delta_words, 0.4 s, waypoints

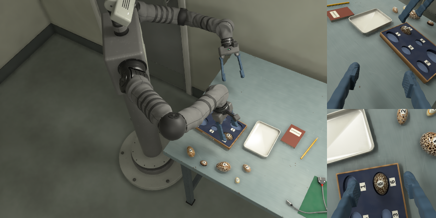R 151 1449 825, 23 96 -19, -65 1 -76, 81. L 203 1415 1123, 11 61 -78, -99 0 -14, 80. Camera 1540, -9 83 56, 99 11 0

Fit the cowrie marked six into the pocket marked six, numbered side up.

R left 5 up 57 near 25 tipaway 0 open 10 L right 0 tipaway 0
